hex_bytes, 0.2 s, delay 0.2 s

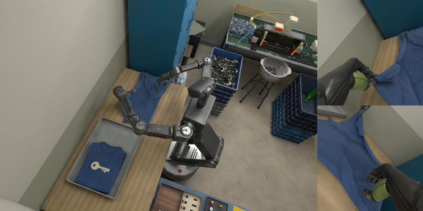R 178 1588 1242, 0 100 0, -99 0 13, 26, tips 15 26 124, 21 67 126, 4 68 126, -13 68 121, -28 70 109. L -184 1504 1042, -5 99 10, 35 11 -93, 0, tips 17 -39 125, 24 -53 126, 8 -50 127, -13 -47 122, -28 -49 109. Base. Camera 2490, 8 84 53, 100 -9 0

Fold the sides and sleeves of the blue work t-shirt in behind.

800800800800800800BAB80080080080080080080080080080080080080080080075B7908828337E67D6FFF800800800800800800800800800800800800800800800800800800
